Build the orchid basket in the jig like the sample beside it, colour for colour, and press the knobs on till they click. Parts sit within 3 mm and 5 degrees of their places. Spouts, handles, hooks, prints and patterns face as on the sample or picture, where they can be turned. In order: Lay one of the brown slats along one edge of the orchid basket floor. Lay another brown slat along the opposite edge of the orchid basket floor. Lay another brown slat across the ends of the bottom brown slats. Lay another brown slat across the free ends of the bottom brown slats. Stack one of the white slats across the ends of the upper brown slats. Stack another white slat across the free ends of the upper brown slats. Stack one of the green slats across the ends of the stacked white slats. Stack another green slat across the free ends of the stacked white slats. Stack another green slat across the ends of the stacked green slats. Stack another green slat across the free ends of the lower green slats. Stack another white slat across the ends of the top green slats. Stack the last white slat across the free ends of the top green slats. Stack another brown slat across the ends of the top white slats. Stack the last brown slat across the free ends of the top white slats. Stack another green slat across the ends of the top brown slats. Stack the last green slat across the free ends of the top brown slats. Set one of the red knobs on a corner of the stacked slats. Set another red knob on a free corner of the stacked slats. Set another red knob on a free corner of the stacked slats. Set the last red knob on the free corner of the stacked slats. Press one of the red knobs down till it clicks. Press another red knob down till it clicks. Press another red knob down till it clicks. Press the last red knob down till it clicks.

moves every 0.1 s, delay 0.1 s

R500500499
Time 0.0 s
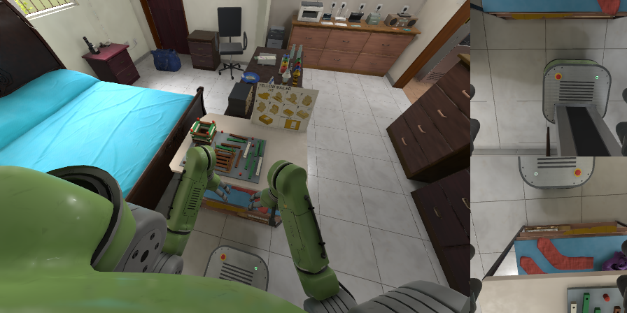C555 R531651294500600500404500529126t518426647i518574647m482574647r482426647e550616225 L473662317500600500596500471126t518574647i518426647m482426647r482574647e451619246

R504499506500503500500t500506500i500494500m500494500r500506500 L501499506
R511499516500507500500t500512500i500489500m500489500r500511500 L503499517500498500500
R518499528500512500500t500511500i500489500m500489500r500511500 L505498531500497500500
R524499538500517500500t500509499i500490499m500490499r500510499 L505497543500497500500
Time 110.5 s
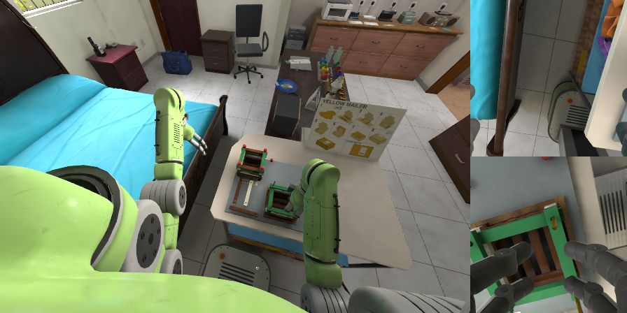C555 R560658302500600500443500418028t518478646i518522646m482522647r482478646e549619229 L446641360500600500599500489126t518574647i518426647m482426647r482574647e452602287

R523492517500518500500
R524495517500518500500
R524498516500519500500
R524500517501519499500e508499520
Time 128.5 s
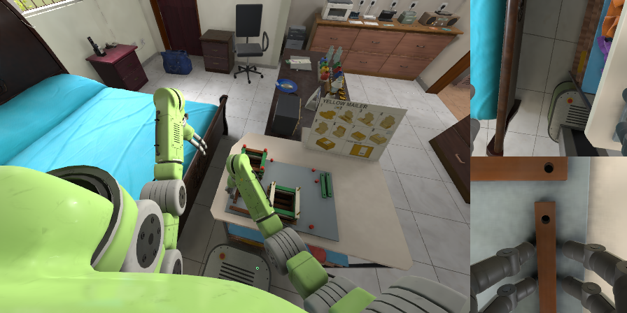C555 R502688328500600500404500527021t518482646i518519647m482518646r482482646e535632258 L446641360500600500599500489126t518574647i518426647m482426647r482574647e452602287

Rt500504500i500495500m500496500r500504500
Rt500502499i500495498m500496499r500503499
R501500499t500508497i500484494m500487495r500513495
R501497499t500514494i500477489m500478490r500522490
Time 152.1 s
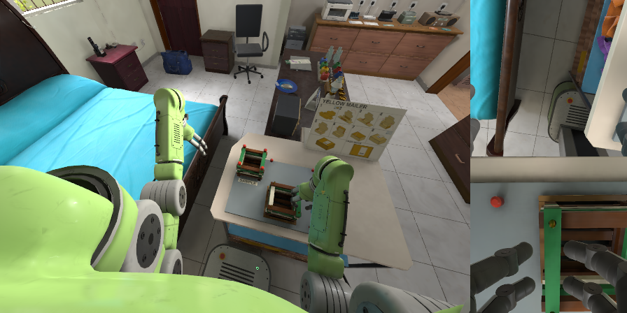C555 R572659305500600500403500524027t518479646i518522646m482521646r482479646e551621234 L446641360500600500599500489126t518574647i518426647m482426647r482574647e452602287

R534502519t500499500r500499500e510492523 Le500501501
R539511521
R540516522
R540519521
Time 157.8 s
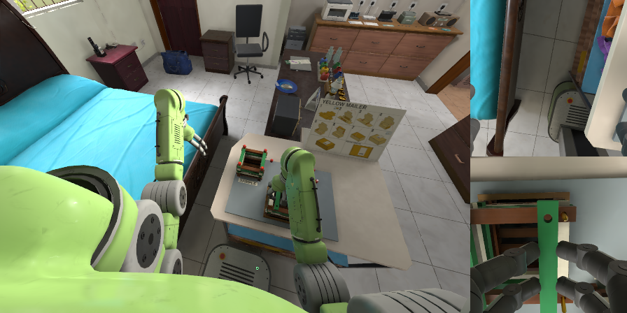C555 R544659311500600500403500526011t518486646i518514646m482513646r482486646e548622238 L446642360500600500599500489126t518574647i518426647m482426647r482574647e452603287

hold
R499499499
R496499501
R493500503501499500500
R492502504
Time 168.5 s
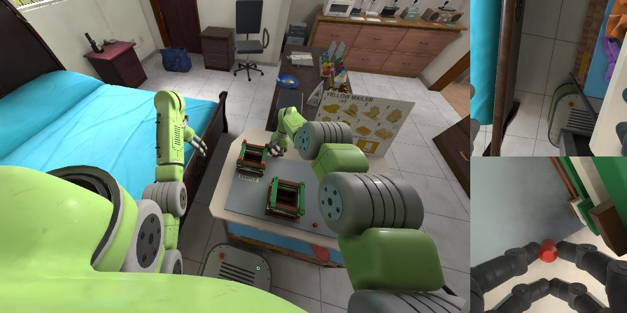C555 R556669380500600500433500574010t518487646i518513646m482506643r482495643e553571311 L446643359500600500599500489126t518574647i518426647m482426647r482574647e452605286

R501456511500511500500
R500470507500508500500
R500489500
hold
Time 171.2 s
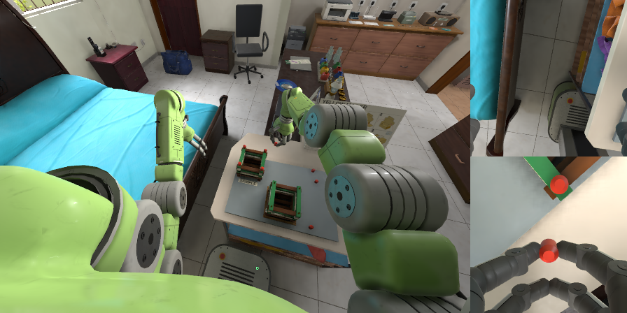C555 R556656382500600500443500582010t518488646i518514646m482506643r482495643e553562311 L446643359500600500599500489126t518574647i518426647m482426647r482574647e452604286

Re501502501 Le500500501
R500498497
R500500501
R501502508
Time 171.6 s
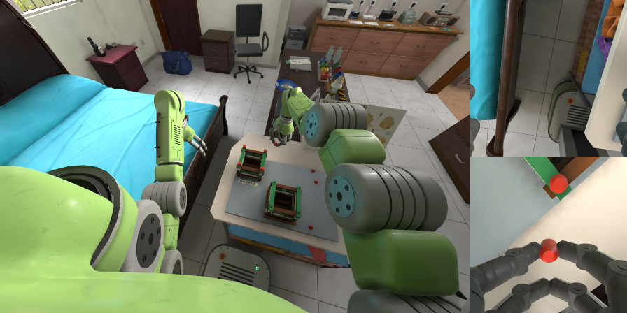C555 R556656383500600500443500582010t518488646i518514646m482506643r482495643e553563311 L446643359500600500599500489126t518574647i518426647m482426647r482574647e452604286

R501503510
R501502505e501547494
Re501527495
R501499494e501529494
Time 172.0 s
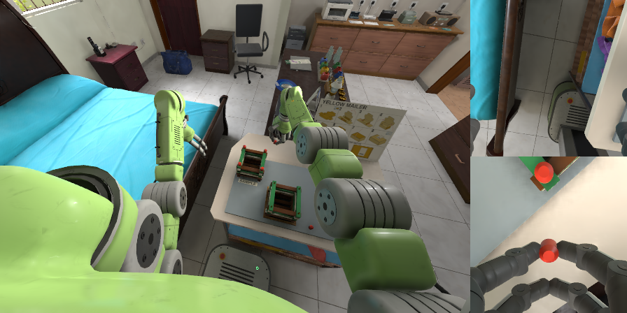C555 R556657386500600500443500582010t518488646i518514646m482506643r482495643e553580310 L446643359500600500599500489126t518574647i518426647m482426647r482574647e452604286

R500499487e500547487
R499498476500502500500e500558479
R499497468500506500500e500554475
R498498460500510500500
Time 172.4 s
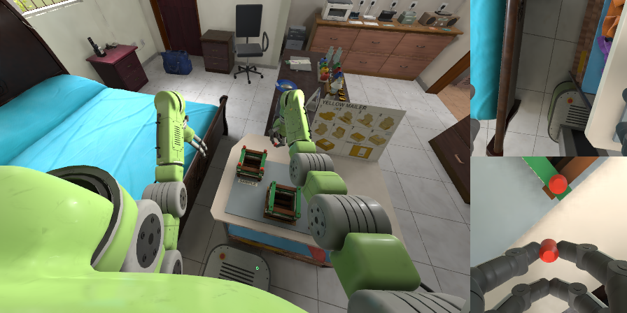C555 R556657376500600501448500585010t518488646i518514646m482506643r482495643e552604301 L446644359500600500599500489126t518574647i518426647m482426647r482574647e452605286

R497500453500512500500
R497502449499513501500
R497502449499514501500
R497502449499515500500
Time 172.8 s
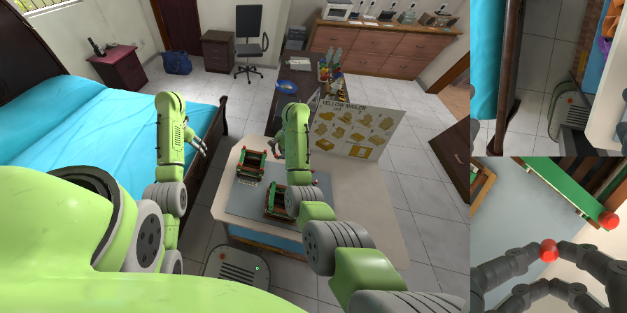C555 R554658356499600502465498594010t518488646i518514646m482506643r482495643e551624285 L446644359500600500599500489126t518574647i518426647m482426647r482574647e452605286

R497502448498515500500
R497502445498515500500
R497502446499514500500
R498501459499511500500
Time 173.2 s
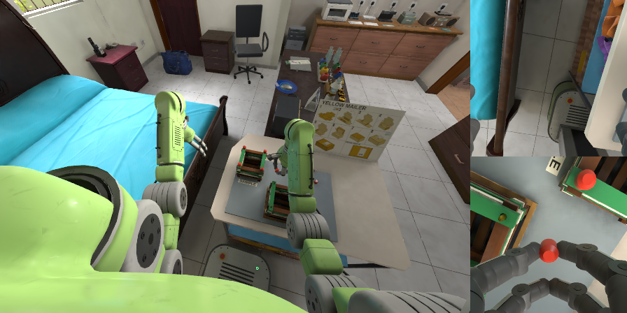C555 R552659337500600502483498599010t518488646i518514646m482506643r482495643e550626264 L446644360500600500599500489126t518574647i518426647m482426647r482574647e452605286

R499502471498509500500
R500502484
hold
hold
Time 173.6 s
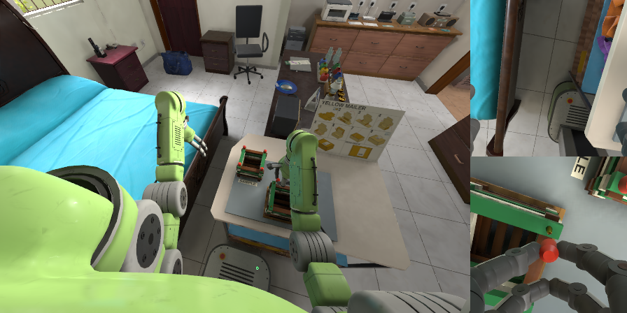C555 R552660329500600500491500600010t518488646i518514646m482506643r482495643e550625257 L446644360500600500599500489126t518574647i518426647m482426647r482574647e452605287

hold
R497501498
R494503498
R494504499
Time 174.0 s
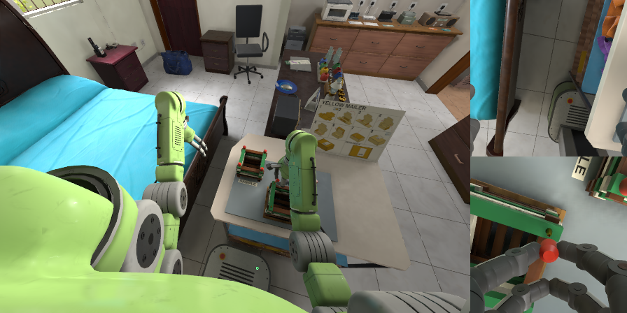C555 R550660329500600500491500600010t518488646i518514646m482506643r482495643e549626257 L446644360500600500599500489126t518574647i518426647m482426647r482574647e452605287

R495505499
R497506499
R499507499
R500507499500501500500
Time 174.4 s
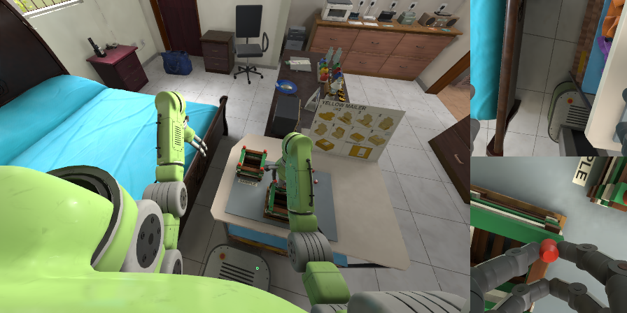C555 R549664329500600500491500600010t518488646i518514646m482506643r482495643e549628257 L446644360500600500599500489126t518574647i518426647m482426647r482574647e452605286

R500507499
R501504499500500500500
hold
hold
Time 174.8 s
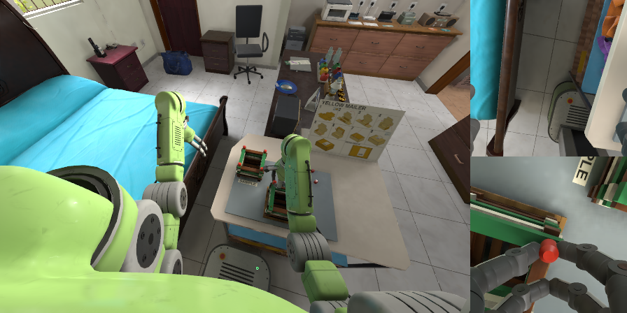C555 R549665329500600500492500600010t518488646i518513646m482506643r482495643e549629257 L446644360500600500599500489126t518574647i518426647m482426647r482574647e452605287

hold
Rt500507497i500490496m500494497r500506497
R500500498t500501500i500500501m500499500r500501500
Rt500499500i500501500m500501500r500499500
Rt500498500i500501500m500502500r500498500e500498500
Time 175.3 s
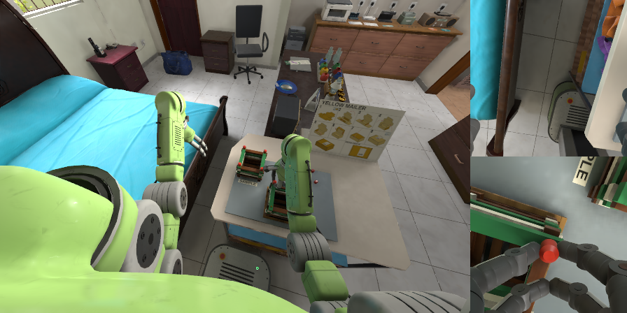C555 R549665329500600500492500600013t518486646i518515647m482507644r482493644e549629257 L446644360500600500599500489126t518574647i518426647m482426647r482574647e452605287

Rt500498500i500501500m500502500r500498500
Rt500497500i500502500m500502500r500497500
R501497499t500495500i500506500m500508501r500491501
R501493499i500505500m500509502r500490502
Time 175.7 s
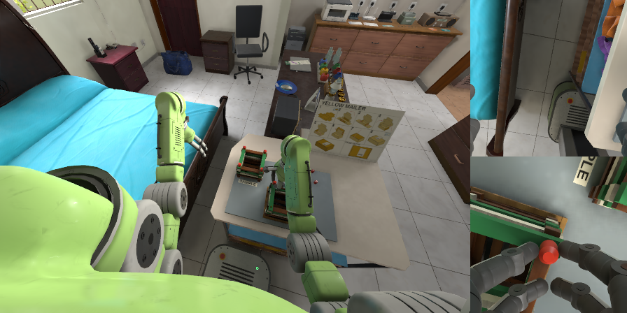C555 R549665329500600500492500600019t518483646i518518647m482511644r482489644e549629256 L446644360500600500599500489126t518574647i518426647m482426647r482574647e452605286

R502485500i500503500m500509502r500491502
R506477501
R518479506r500497501
R530487512m500502501
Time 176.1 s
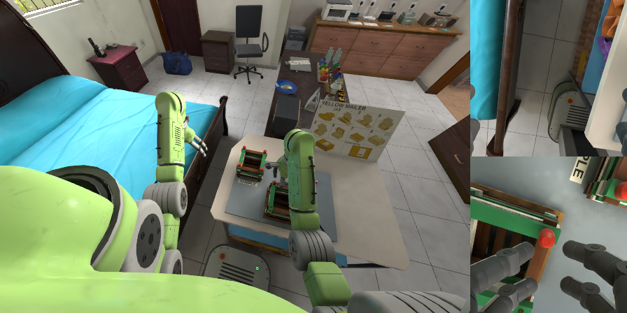C555 R553657330500600500492500600025t518480646i518521647m482519646r482481646e550623259 L446644360500600500599500489126t518574647i518426647m482426647r482574647e452605287

R540501517500501500500
R546513520500504500500
R547520520500508500500
R547522519501512499500
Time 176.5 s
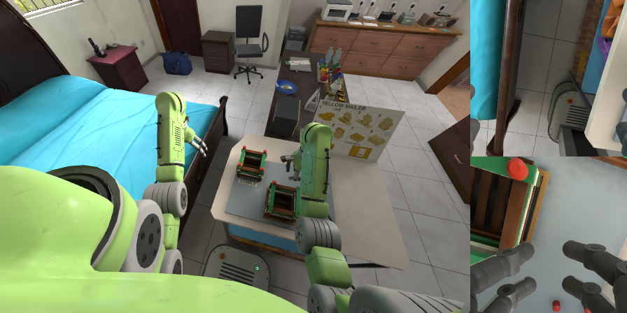C555 R574663339499600499500501600025t518480646i518521647m482520647r482480646e557624267 L446644360500600500599500489126t518574647i518426647m482426647r482574647e452605286

R546524518501515499500
R545524518501515499500
R545524519501515499500
R546524519501515499500
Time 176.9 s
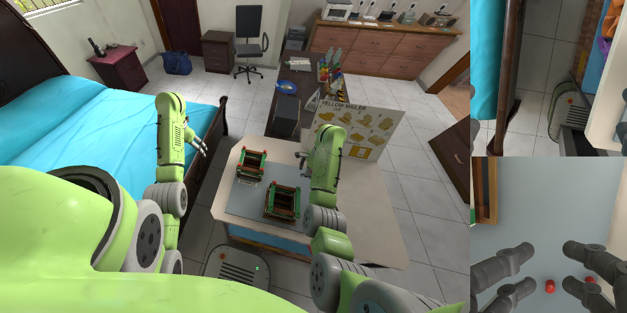C555 R594674348499600498523502597025t518480646i518521647m482520647r482480646e566625276 L446644360500600500599500489126t518574647i518426647m482426647r482574647e452605286

R546524519502515499500
R543523518502515499500
R534518514502512499500
R524512510502508499500
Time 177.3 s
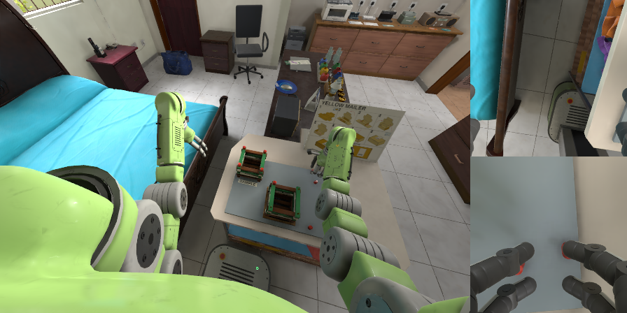C555 R611683355500600499541501591025t518480646i518521647m482520647r482480646e576617285 L446644359500600500599500489126t518574647i518426647m482426647r482574647e451605286

R512507505501504499500
R503502501
hold
hold
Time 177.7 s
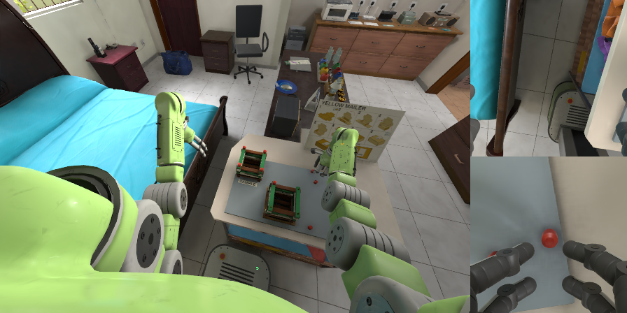C555 R613684356500600499543501590025t518480646i518521647m482520647r482480646e579614287 L446644359500600500599500489126t518574647i518426647m482426647r482574647e451605286

hold
hold
R499499500
hold
hold
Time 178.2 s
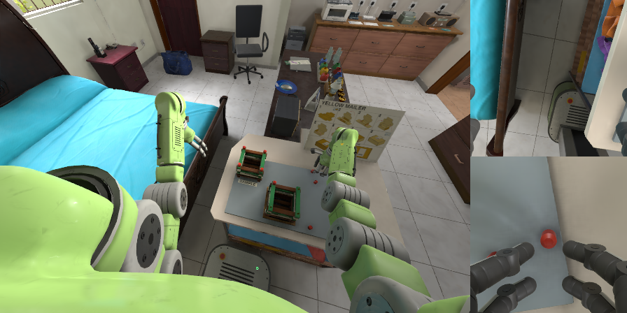C555 R613684356500600499543500590025t518480646i518521647m482520647r482480646e578614287 L446644360500600500599500489126t518574647i518426647m482426647r482574647e451605286

Re500489501
hold
R499500498
R499505498
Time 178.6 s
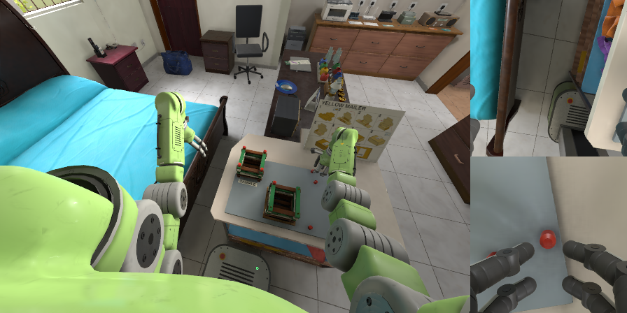C555 R613685356500600500543500590025t518480646i518521647m482520647r482480646e578613287 L446644360500600500599500489126t518574647i518426647m482426647r482574647e451605286

R499511498501501501500
R499513499
R500512499500500500500
R500506499
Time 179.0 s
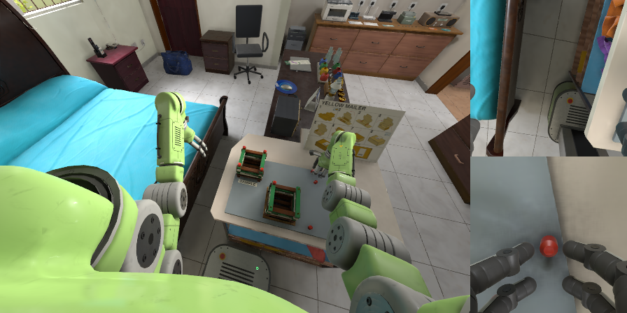C555 R613690356499600499543501590025t518480646i518521647m482520647r482480646e579613288 L446644360500600500599500489126t518574647i518426647m482426647r482574647e451605286

hold
hold
R499499498
Rt500502500i500497500m500497500r500502500
Rt500504500i500494500m500495500r500504500
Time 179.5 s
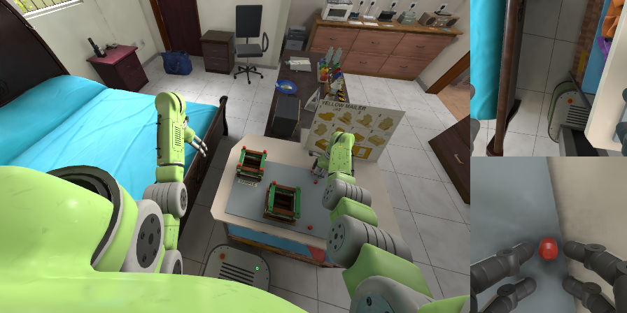C555 R612690356500600500543500590024t518480646i518521647m482520647r482480646e579613288 L446644360500600500599500489126t518574647i518426647m482426647r482574647e451605286

R500500499t500504500m500495500r500504500
Rt500504500i500494500m500494500r500504500
Rt500504500i500495500m500495500r500504500
Rt500502500i500499500r500505500
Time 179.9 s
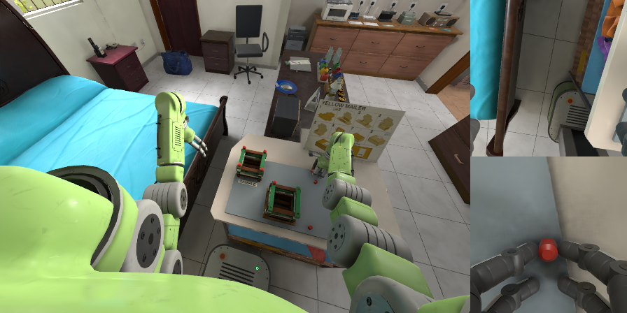C555 R613691356500600500543500590014t518485647i518515647m482513647r482485646e579612288 L446644360500600500599500489126t518574647i518426647m482426647r482574647e451605286

Rt500502499i500495498m500496498r500503499
Rt500507497i500487494m500490495r500509496
R500498499t500512495i500480491m500484492r500515493
Rt500514494i500480491m500485493r500515493
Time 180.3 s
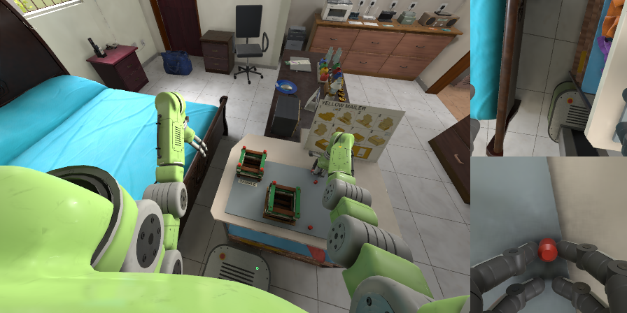C555 R613691356500600500543500590011t518485646i518513646m482506644r482492644e579612288 L446644360500600500599500489126t518574647i518426647m482426647r482574647e451605286

R499496498
R497489496t500514494
R495480494
R488475485
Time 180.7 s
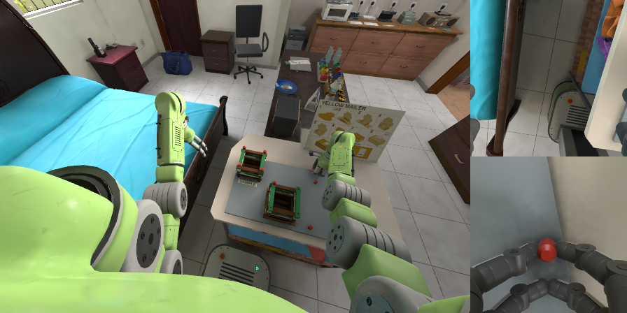C555 R612686355500600500543500590010t518486646i518512646m482504643r482493644e578615286 L446644359500600500599500489126t518574647i518426647m482426647r482574647e451605286

R480472476
R474473470500498500500
R472474468500496500500
R471476467499495500500
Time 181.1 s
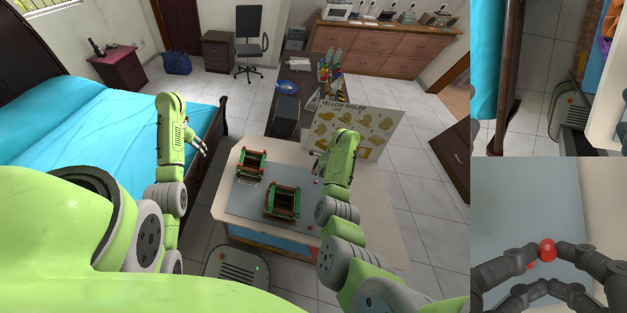C555 R602674344500600501540499591010t518486646i518512646m482504643r482493644e570626274 L446644360500600500599500489126t518574647i518426647m482426647r482574647e452605286

R471477467498495501500
R470479467498494501500
R470480467499494501500
R471481467499495500500
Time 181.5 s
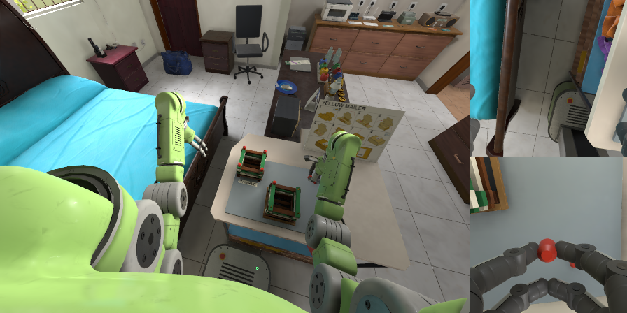C555 R589665330500600501533499594010t518486646i518512646m482504643r482493644e562628262 L446644360500600500599500489126t518574647i518426647m482426647r482574647e452605286

R473483469499495500500
R479490475498496501500
R486497483498497501500
R493500491
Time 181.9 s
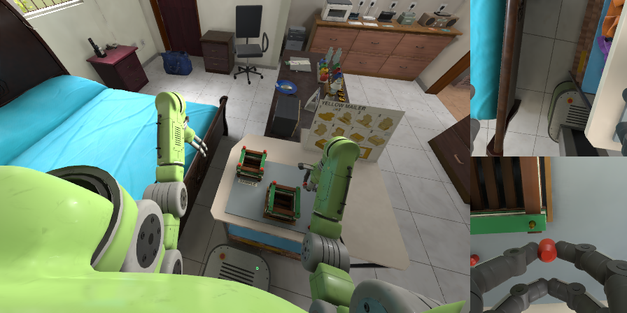C555 R580660321500600501528499596010t518486646i518512646m482504643r482493644e557626252 L446644360500600500599500489126t518574647i518426647m482426647r482574647e452605287

hold
Re498486495
R500500499
R499500499
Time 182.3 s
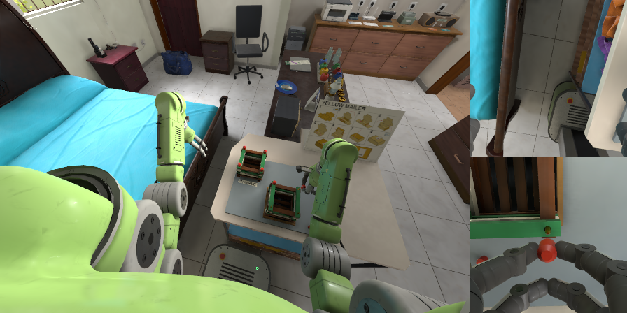C555 R579660319500600500527500596010t518486646i518512646m482504643r482493644e556625251 L446644360500600500599500489126t518574647i518426647m482426647r482574647e452605286

R496501499
R494502500
R494503501e498501501
R495505501e499500500
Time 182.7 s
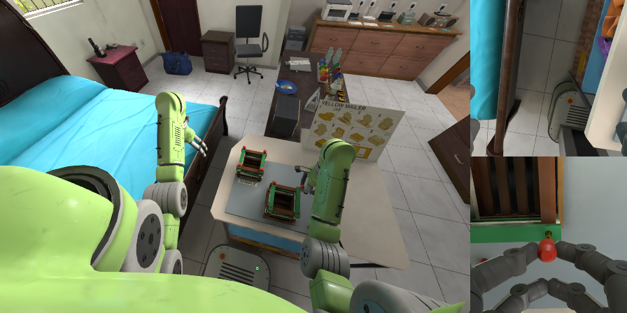C555 R577661320500600500527500596010t518486646i518512646m482504643r482493644e556626251 L446644360500600500599500489126t518574647i518426647m482426647r482574647e452605287

R497506500e499502499
R499507499e499503499
R501507499e500502498
R500507499e500502498
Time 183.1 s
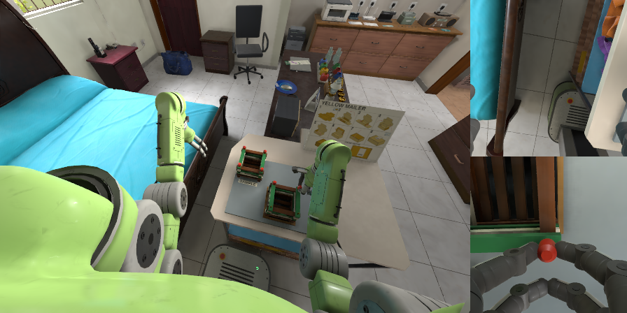C555 R576664320500600500527500596010t518486646i518512646m482504643r482493644e556627250 L446644360500600500599500489126t518574647i518426647m482426647r482574647e452605286

R500504499
hold
hold
Rt500511496i500486495m500491496r500509496
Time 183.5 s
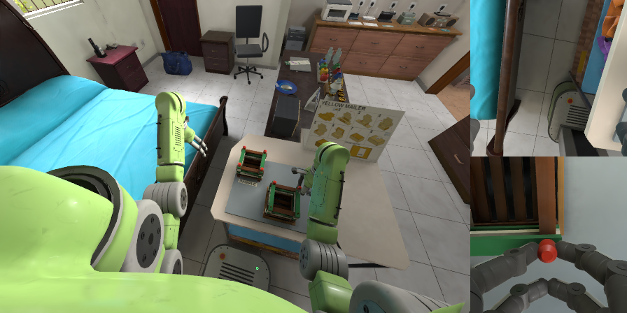C555 R576665320500600500527500596010t518486646i518512646m482504643r482493644e556627250 L446644360500600500599500489126t518574647i518426647m482426647r482574647e452605287

R500500499t500504499i500495499m500497499r500503499
Rt500499500i500501500m500501500r500499500e500498500
R500500499t500499500m500501500r500499500
Rt500498500i500501500m500502500r500498500
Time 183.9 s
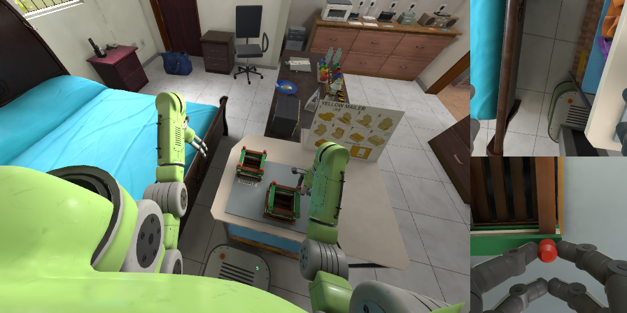C555 R576666320500600500527500596013t518485646i518514647m482506644r482492644e556627250 L446645360500600500599500489126t518574647i518426647m482426647r482574647e452606287

R500499499t500498500i500502500m500502500r500498500
R500497499t500495500i500506500m500507501r500494501
R500494499i500506500m500510502r500492502
R501487499t500498500m500510502r500492502
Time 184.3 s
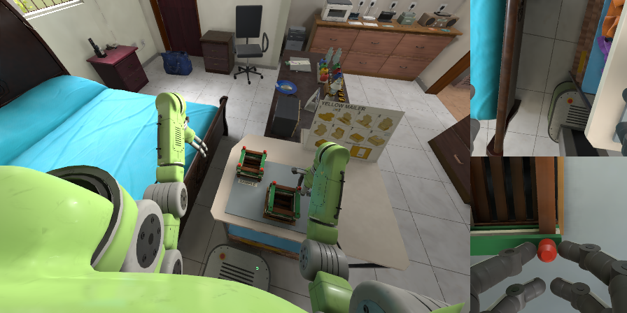C555 R576665320500600500527500596022t518480646i518519646m482512645r482486645e555626250 L446645360500600500599500489126t518574647i518426647m482426647r482574647e452606286

R503481500m500507502r500494501
R509482504500498500500m500505501
R517489510500496500500
R525502516500492500500r500499500
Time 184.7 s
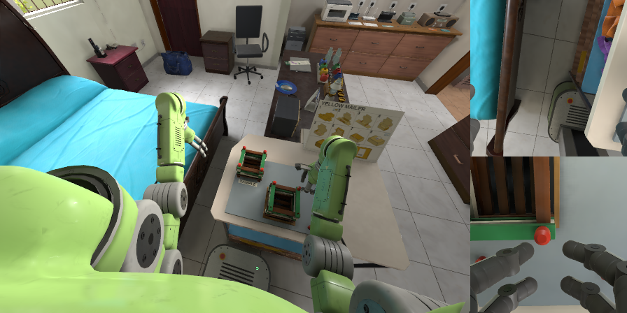C555 R582658324500600500522500597025t518480646i518521647m482520646r482481646e558621254 L446645360500600500599500489126t518574647i518426647m482426647r482574647e452606287

R531515519500488500500
R534523520501486500500
R533528520501485500500
R532530519501485499500
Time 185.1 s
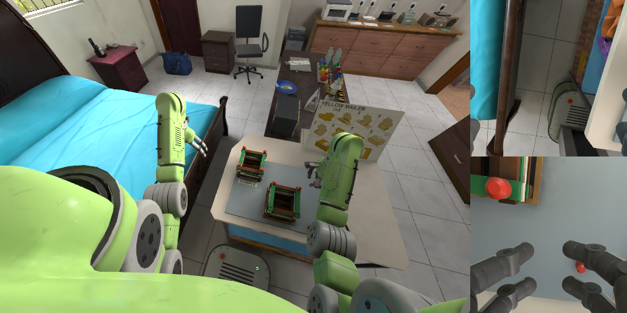C555 R596669332499600499501501600025t518480646i518521647m482520646r482480646e564623263 L446645360500600500599500489126t518574647i518426647m482426647r482574647e451606286

R531530519501485499500
R530529518501485500500
R529527517502486500500
R523522514502489499500
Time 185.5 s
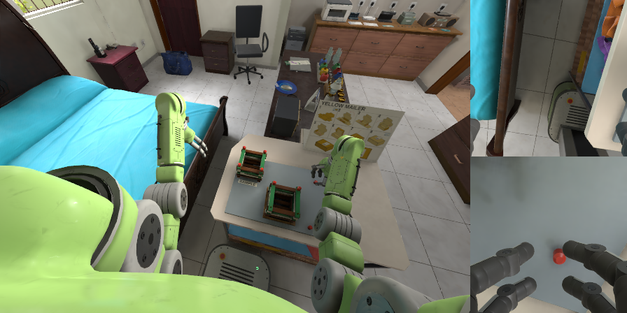C555 R609681340499600499480501598025t518480646i518521647m482520646r482480646e572622272 L446645360500600500599500489126t518574647i518426647m482426647r482574647e451606286

R515515509502492499500
R508507504501496499500
hold
hold
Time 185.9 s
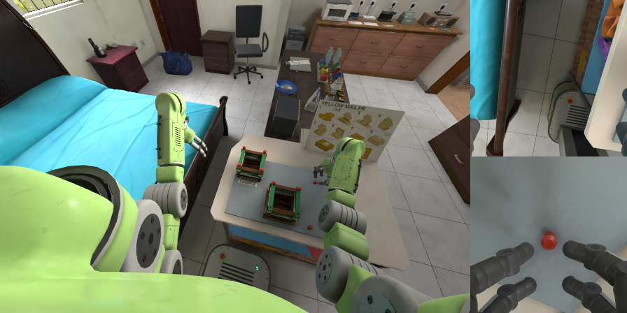C555 R612684342499600499475501597025t518480646i518521647m482520646r482480646e575621275 L446645360500600500599500489126t518574647i518426647m482426647r482574647e451606286

hold
R500506500e500507501
R500513500501499500500
R500515499
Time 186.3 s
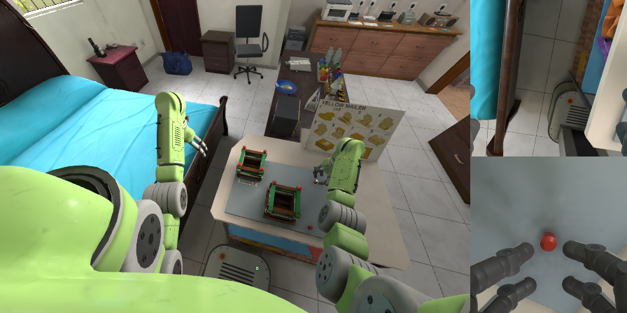C555 R612686342500600500474500597025t518480646i518521647m482520646r482480646e575622275 L446643360500600500599500489126t518574647i518426647m482426647r482574647e452604286

R500511499
R499507498
R500502499
hold
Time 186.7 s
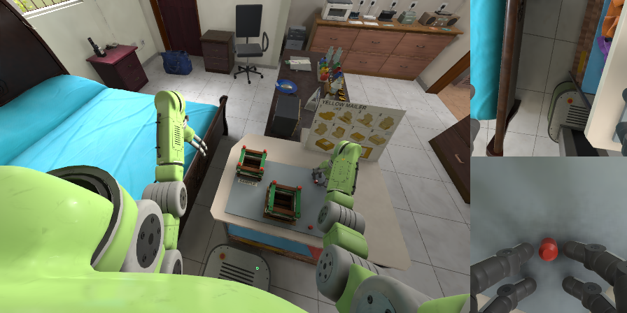C555 R612689343500600500474500597025t518480646i518521647m482520646r482480646e575623274 L446643360500600500599500489126t518574647i518426647m482426647r482574647e451604286

hold
R499500499t501503500i500497500m500498500r500502500
Rt501505500i500495500m500496500r500504500
Ri500495500m500496500
Rt500505500i500495500m500496500r500504500
